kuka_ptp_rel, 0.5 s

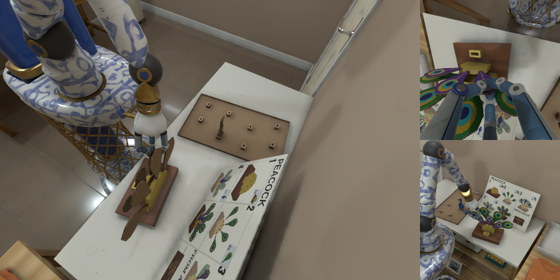R joints -15 21 -15 133 -38 25 -36, 417 -79 138, 11 -35 -93, 34 89 -30, 0, tips 0 -6 145, 5 2 145, -9 5 146. Torso joints 563. Base. Camera 682 -246 669, -22 47 -85, 87 48 4

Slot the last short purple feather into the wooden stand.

PTP_REL {A1 -0.09, A2 -0.04, A3 -0.03, A4 0.04, A5 -0.04, A6 0.02, A7 0.09}
GRIP(5.1)
SET_thumb({thumb_x 0.0, thumb_y -26.0, thumb_z 15.7})
SET_index({index_x 32.0, index_y 18.0, index_z 26.8})
SET_middle({middle_x -33.1, middle_y 19.5, middle_z 26.4})
